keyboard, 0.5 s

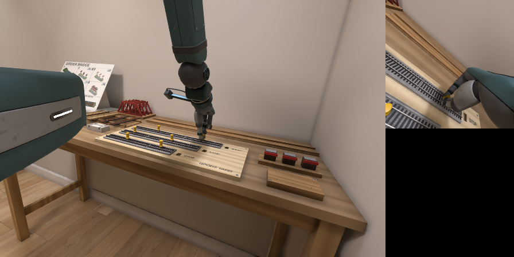R 50 188 583, 3 100 4, 49 -5 87, 0, tips 15 36 125, 16 56 126, 6 45 64. Base. Camera 226, 2 27 96, 100 -8 0

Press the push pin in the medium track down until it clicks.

> z8 thumb 0 -5 0 index -1 7 0 middle 0 0 5
